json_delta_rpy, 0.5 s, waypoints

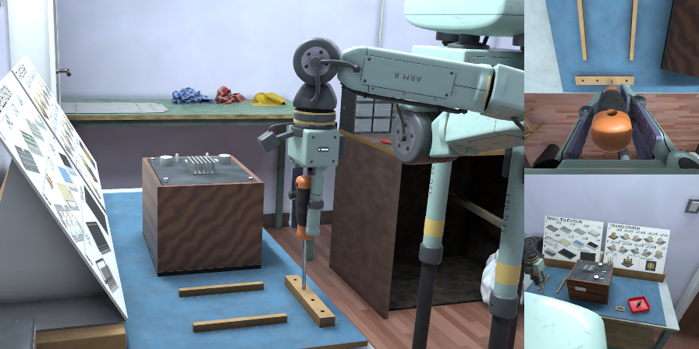R 550 231 143, 0 0 -100, 3 -100 0, 29. Base. Camera 869 1120 441, -25 -94 -24, -97 25 4

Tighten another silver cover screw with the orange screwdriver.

{"arm": {"position": {"x": 0.4, "y": -0.6, "z": 45.9}, "grip": 0.00}, "base": {"forward": -0.1, "left": 0.1, "turn_left": 0.0}}
